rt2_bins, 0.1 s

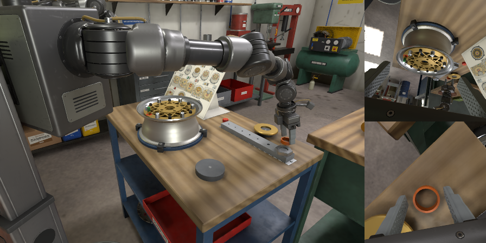R 607 -646 25, 12 -21 -97, -86 -51 0, 59. L 535 109 306, -21 -60 -77, 94 -33 0, 110. Base. Camera -295 -621 477, 80 42 -43, 46 -89 -1

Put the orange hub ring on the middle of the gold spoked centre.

0 128 128 128 128 128 128 119 128 128 128 128 128 128 0 128 128 128
